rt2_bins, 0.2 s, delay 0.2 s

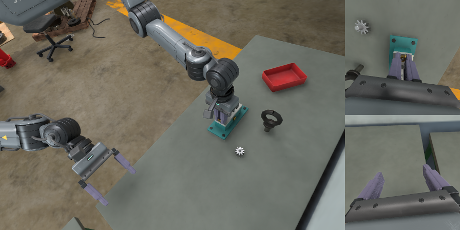R 524 -245 954, 79 0 -62, 10 -99 12, 94. L 601 145 876, 0 0 -100, -100 5 0, 13. Base. Camera 818 -193 1456, -51 34 -79, 73 65 -20

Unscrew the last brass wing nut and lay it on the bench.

0 128 128 128 128 128 128 0 128 128 139 128 128 136 205 128 128 128
